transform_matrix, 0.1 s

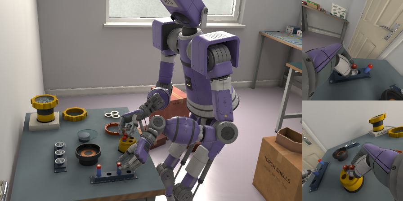R 392 65 67, 47 67 -57, 83 -56 3, 13, tips 16 27 124, 15 67 126, 7 43 68, -10 40 63. L 495 269 61, 81 -15 -57, -18 -98 0, 10, tips 16 -29 124, 15 -65 125, 6 -44 74, -10 -40 66. Base. Camera 880 1245 794, -42 -82 -40, -90 43 6
right matrix: 0.302 0.827 0.473 0.392 0.489 -0.561 0.668 0.065 0.818 0.030 -0.574 0.067; gripper: 0.013; thumb: 0.016 0.027 0.124; index: 0.015 0.067 0.126; middle: 0.007 0.043 0.068; ring: -0.010 0.040 0.063
left matrix: 0.565 -0.182 0.805 0.495 -0.103 -0.983 -0.150 0.269 0.819 0.002 -0.574 0.061; gripper: 0.010; thumb: 0.016 -0.029 0.124; index: 0.015 -0.065 0.125; middle: 0.006 -0.044 0.074; ring: -0.010 -0.040 0.066
base: 0.000 0.000 0.000

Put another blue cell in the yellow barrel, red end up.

right matrix: 0.293 0.842 0.453 0.392 0.512 -0.538 0.669 0.058 0.808 0.036 -0.589 0.083; gripper: 0.012; thumb: 0.015 0.027 0.124; index: 0.015 0.066 0.126; middle: 0.007 0.042 0.072; ring: -0.010 0.041 0.066
left matrix: 0.565 -0.182 0.805 0.495 -0.103 -0.983 -0.150 0.269 0.818 0.002 -0.575 0.061; gripper: 0.006; thumb: 0.015 -0.033 0.124; index: 0.015 -0.061 0.125
